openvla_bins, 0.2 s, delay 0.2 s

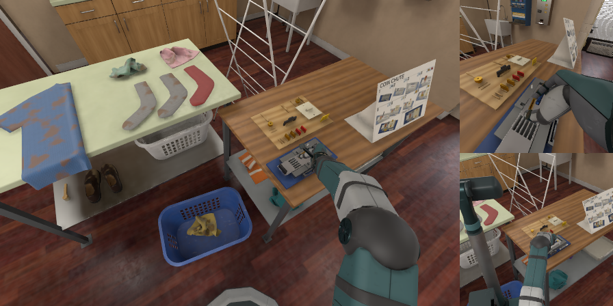R 322 0 883, -33 11 94, 80 -49 34, 18, tips 15 23 124, 15 68 126, 7 44 63. Base. Head 85 55. Camera 826, 0 -57 -82

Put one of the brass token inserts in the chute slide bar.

128 128 128 128 128 128 7 128 128 128 128 128 128 128 128 128 103 128 121 128 128
